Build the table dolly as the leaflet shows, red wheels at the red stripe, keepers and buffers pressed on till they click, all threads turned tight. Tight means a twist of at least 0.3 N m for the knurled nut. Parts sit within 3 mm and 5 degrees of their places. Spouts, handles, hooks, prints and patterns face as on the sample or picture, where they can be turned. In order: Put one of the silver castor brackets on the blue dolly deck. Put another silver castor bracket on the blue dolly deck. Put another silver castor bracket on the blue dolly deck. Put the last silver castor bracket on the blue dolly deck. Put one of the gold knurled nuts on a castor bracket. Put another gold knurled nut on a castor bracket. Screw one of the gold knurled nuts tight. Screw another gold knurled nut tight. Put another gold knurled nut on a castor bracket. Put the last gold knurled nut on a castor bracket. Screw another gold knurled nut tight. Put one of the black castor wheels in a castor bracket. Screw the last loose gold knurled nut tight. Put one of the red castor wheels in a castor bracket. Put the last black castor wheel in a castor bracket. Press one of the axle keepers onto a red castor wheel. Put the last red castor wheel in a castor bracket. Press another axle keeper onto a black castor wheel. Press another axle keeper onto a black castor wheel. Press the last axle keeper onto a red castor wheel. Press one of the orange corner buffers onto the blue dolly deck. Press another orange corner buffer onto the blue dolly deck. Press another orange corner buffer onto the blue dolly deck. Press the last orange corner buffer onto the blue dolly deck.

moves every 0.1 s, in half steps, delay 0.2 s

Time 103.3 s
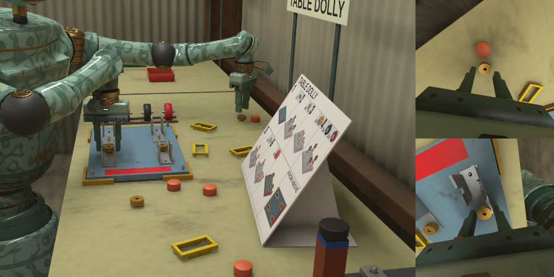C518 R436608559500600501404500471038e407562491 L530607658500600501448501415039e461566677

R500498500500384500500
R500498500500384500500
R498498500500386500500
R498498502500384500500
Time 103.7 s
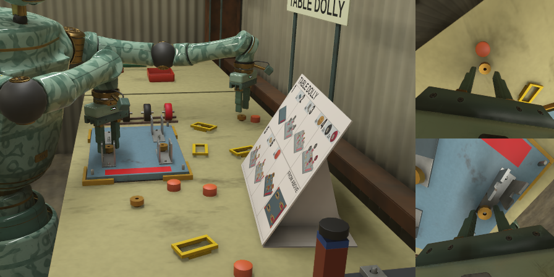C518 R436608559500600500472501404038e407555491 L530607658500600501448501415039e461566677

R498498502500384500500
R498498500500384500500
R498498500500386500500
R500498500500384500500
